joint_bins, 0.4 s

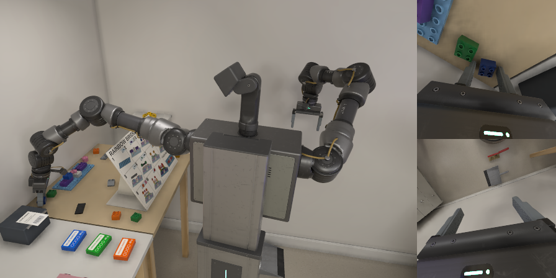R joints 130 18 -122 87 -74 38 153, 563 -205 248, 0 0 -100, 0 100 0, 110. L joints -25 105 -115 71 46 18 -126, -84 855 18, -12 17 -98, -81 -58 -1, 47. Torso joints 641. Base. Camera -839 -133 833, 85 26 -45, 30 -95 1

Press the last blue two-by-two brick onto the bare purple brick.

128 128 128 128 128 128 128 255 128 128 129 128 127 128 129 15 128 128 128 128
